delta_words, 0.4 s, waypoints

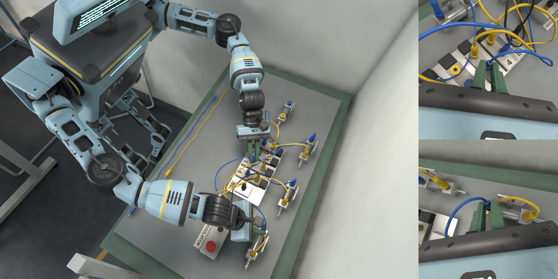R 151 856 188, 68 73 -6, -8 -1 -100, 11. L 150 858 440, 6 72 -69, -100 -1 -10, 11. Base. Camera 939, -1 86 52, 100 1 0

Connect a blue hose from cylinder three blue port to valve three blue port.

R right 2 down 9 near 1 tipleft 1 close 11 L down 28 away 2 tipaway 3 close 11 B500500500
